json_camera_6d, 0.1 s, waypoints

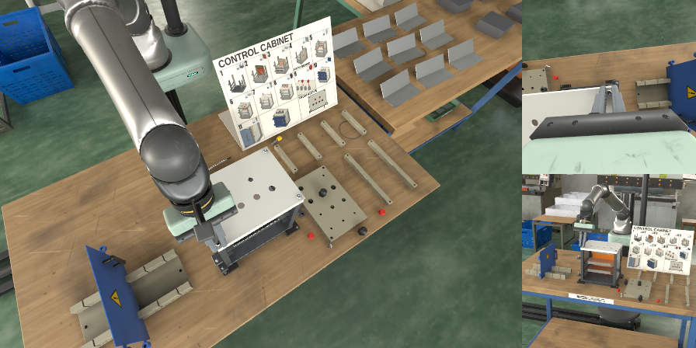R -85 134 505, 17 73 66, -86 44 -26, 9. Base. Camera 750, 2 -47 -88
{"arm": {"position": [-0.085, 0.134, 0.505], "rotation": [0.480, 0.527, -0.701, -0.860, 0.439, -0.258], "gripper": 0.009}, "base": [0.000, 0.000, 0.000]}

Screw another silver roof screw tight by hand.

{"arm": {"position": [-0.085, 0.134, 0.506], "rotation": [0.350, 0.588, -0.729, -0.929, 0.317, -0.190], "gripper": 0.000}, "base": [0.000, 0.000, 0.000]}
